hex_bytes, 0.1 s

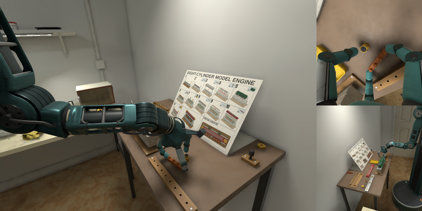R 50 367 419, 20 97 17, -74 26 -62, 73, tips 0 -37 151, 42 24 152, -42 24 153. Base. Camera 395, -3 37 93, 100 7 0

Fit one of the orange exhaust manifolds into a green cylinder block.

80B7DD78B8008008009B7800800800800800800800800800800800800
